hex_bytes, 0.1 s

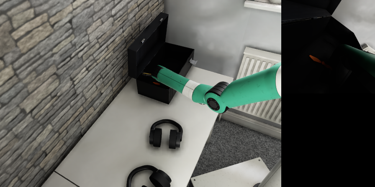R 73 1031 985, 0 100 0, 48 0 87, 7, tips 24 39 133, 26 78 135, 9 54 93. Camera 1035, -6 74 67, 100 9 0

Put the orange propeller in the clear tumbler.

800800800800800800F9380080080080D7D07FA800800800
